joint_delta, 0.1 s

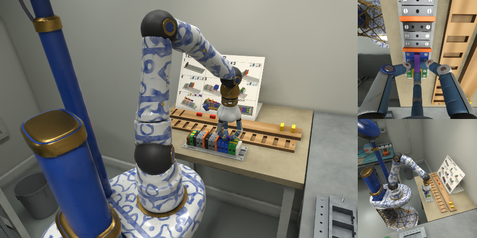R joints -38 19 -41 122 21 46 -7, 425 27 71, -1 4 -100, 99 -16 -2, 12, tips 0 -14 146, 12 6 146, -13 7 146. Torso joints 480. Base. Camera -259 -495 675, 56 65 -51, 72 -68 -9

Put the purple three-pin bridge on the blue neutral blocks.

R499499499500499501501488t500502499i498499499m502499499 B500500500
